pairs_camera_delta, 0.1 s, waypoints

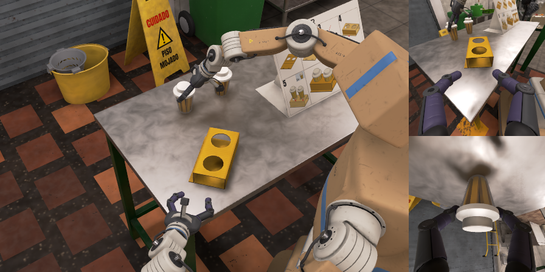R -68 -154 1583, -50 41 76, -41 67 -62, 64, tips 0 -40 146, 0 40 146. L -28 174 1249, 24 -42 87, 96 20 -18, 59, tips 0 38 146, 0 -38 146. Base. Camera 1126, -1 -69 -73

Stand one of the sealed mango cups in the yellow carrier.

R: position x=+0 y=-3 z=-3 rotation rx=-0.5 ry=+0.2 rz=+0.1 grip=-15 thumb thumb_x=+0 thumb_y=+11 thumb_z=-2 index index_x=+0 index_y=-18 index_z=-3 | L: position x=+0 y=+1 z=+0 rotation rx=-0.3 ry=+0.0 rz=-0.2 grip=+1 thumb thumb_x=+0 thumb_y=+0 thumb_z=+0 index index_x=+0 index_y=+0 index_z=+0
